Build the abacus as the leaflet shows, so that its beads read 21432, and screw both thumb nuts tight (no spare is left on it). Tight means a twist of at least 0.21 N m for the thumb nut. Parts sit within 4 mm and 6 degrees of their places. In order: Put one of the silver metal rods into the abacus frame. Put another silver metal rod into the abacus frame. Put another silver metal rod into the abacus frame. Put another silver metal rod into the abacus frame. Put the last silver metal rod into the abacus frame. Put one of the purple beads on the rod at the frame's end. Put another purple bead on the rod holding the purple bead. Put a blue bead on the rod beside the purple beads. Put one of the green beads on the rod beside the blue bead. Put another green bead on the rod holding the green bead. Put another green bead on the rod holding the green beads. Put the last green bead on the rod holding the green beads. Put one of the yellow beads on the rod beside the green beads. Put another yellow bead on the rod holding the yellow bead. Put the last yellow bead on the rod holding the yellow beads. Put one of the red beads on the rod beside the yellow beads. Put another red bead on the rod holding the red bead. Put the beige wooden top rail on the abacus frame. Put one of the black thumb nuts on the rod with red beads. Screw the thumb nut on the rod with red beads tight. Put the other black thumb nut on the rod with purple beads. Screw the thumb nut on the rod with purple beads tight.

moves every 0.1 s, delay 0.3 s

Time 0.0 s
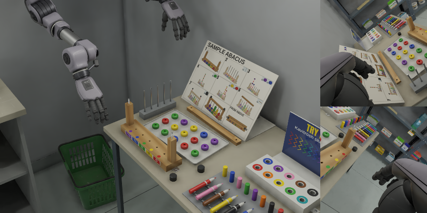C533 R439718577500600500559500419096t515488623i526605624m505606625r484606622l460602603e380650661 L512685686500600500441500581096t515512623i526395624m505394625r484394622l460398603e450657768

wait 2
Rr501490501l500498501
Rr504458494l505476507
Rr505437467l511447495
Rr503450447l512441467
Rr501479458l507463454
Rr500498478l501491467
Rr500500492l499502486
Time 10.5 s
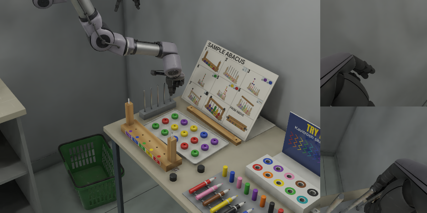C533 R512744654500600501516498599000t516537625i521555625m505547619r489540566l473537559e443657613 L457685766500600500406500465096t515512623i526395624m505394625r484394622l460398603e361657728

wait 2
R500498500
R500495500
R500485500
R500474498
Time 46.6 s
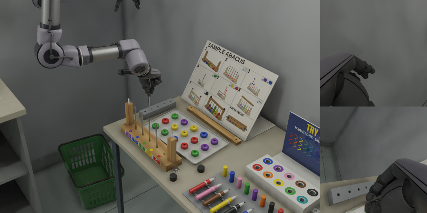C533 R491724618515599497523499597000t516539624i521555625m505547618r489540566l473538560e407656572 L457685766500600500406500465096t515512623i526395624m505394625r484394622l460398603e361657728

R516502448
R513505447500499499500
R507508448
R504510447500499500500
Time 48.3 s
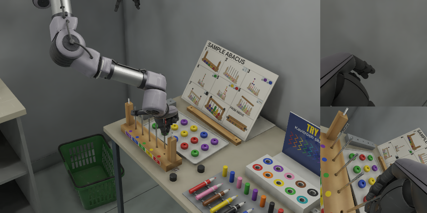C533 R504729560516599499520498598000t516539624i521555625m505547618r489540566l473538560e429634538 L457685766500600500406500465096t515512623i526395624m505394625r484394622l460398603e361657728

R500513501
R500513501
R500511500
R500508500
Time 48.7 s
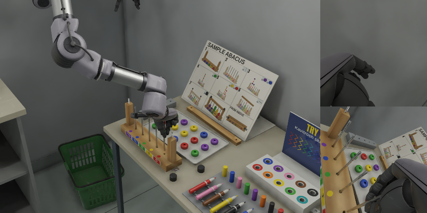C533 R504732560516599499520498598000t516539624i521555625m505547618r489540566l473538560e430637541 L457685766500600500406500465096t515512623i526395624m505394625r484394622l460398603e361657728

R501506498
R501507498
R501508498
R501505499
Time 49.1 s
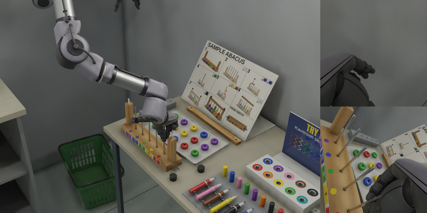C533 R504737561516599499520498598000t516539624i521555625m505547618r489540566l473538560e431640545 L457685766500600500406500465096t515512623i526395624m505394625r484394622l460398603e361657728

hold
hold
R500503500t500501500i500499500
R500505500t500501500i500499500
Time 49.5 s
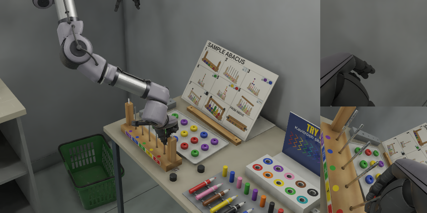C533 R504740560516599499520498598000t516539624i521555625m505547618r489540566l473538560e433641547 L457685766500600500406500465096t515512623i526395624m505394625r484394622l460398603e361657728

R500505501t500499500i500501500m500501500
R500504500
Rt500499500i500501500m500502501
R500499500t500499500i500501500
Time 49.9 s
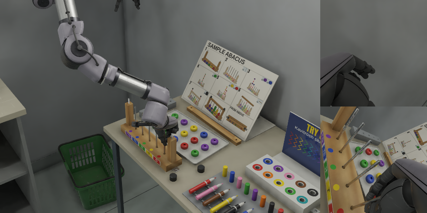C533 R504741560516599499520498598000t515538625i521555625m505547618r489540566l473538560e434642548 L457685766500600500406500465096t515512623i526395624m505394625r484394622l460398603e361657728

R500490500t500495500i500505500m500506501
R500479499t500494500i501506500m500510504
R500467499t500495500i501506500m500511505
R500460499m500508504
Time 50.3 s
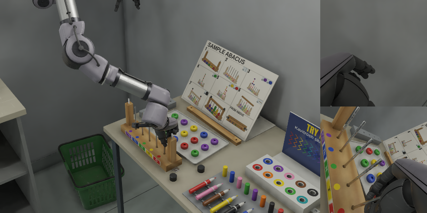C533 R504742560516599499520498598001t515537625i521557625m505548619r489540566l473538560e434642549 L457685766500600500406500465096t515512623i526395624m505394625r484394622l460398603e361657728

R500456500m500505502
R500457500m500503501
R500466500m500502501
R500476501
